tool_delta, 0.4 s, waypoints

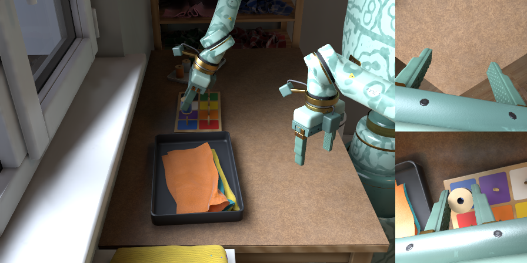R -52 624 1116, -45 90 1, 2 0 100, 29. L 248 588 811, 1 100 0, 82 -1 57, 80. Base. Camera 715, -1 54 84, 100 3 0

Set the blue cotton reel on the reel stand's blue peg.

R493501512500500500495 L500500500 B500500500
